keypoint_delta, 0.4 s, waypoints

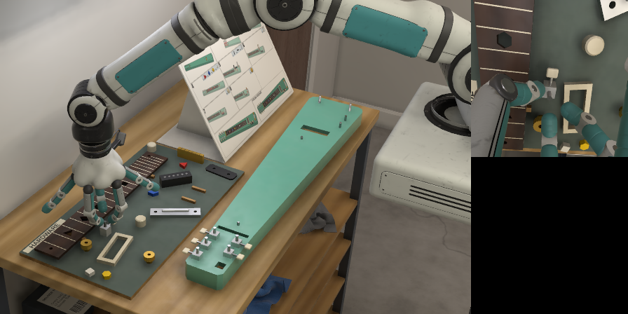R -224 913 1201, 5 100 2, 30 0 -95, 26, tips 0 -21 147, 112 -36 130, 12 17 146, -12 17 147, -109 -35 133. Base. Camera 976, 2 54 84, 100 -4 0

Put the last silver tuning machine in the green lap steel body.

R506528502487501501489501492t500500500i501500499m500499500r500500500l496499496 B500500500
